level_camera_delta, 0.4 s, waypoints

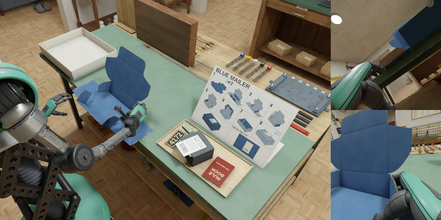R -178 1005 997, -44 65 62, 69 -21 70, 96, tips 22 -12 123, 21 104 125, 4 105 126, -13 106 121, -27 102 103. L -563 1087 1123, 64 46 61, -35 89 -31, 96, tips 15 12 123, 21 -105 124, 4 -106 126, -12 -106 122, -28 -104 102. Base. Camera 1847, 0 71 71, 100 0 0

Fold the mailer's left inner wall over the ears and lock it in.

R502508501502500495491t473518500i501499501m500500500r500500500l500501500 L502502503500500500500t500500500i500500500m500501500r500500500l500500500 B500500500
